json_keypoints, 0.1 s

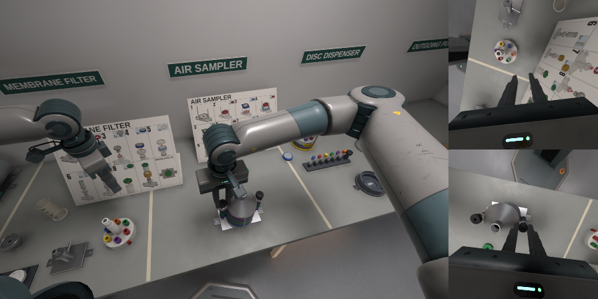R 397 44 147, 0 0 -100, -39 92 0, 24. L 405 398 178, 0 0 -100, 64 77 0, 31. Base. Camera 134 11 672, 68 7 -73, 11 -99 0
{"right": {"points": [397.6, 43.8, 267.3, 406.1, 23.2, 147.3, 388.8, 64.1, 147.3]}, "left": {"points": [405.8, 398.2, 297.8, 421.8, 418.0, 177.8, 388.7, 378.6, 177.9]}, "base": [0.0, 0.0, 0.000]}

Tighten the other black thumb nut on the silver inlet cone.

{"right": {"points": [398.9, 43.9, 267.4, 399.3, 27.6, 147.5, 398.0, 59.9, 147.4]}, "left": {"points": [405.8, 398.1, 297.6, 421.7, 418.1, 177.6, 388.7, 378.6, 177.7]}, "base": [0.0, -0.1, 0.000]}
